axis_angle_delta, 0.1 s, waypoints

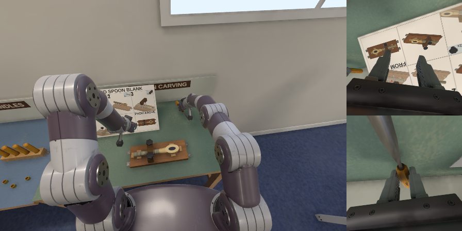R 684 -58 62, 50 25 -83, -42 91 2, 23. L 472 241 154, 59 8 -80, 24 93 27, 53. Base. Head 0 50. Camera 20 1 773, 64 0 -77, 0 -100 0

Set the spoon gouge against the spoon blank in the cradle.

right position: -4.7 0.0 2.3; rotation: -0.04 0.78 0.62 12.9; gripper: 0.1
left position: -1.1 -2.8 1.2; rotation: 0.37 0.34 -0.87 15.0
base: 0.0 0.0 0.0
head: -0.1 -0.1
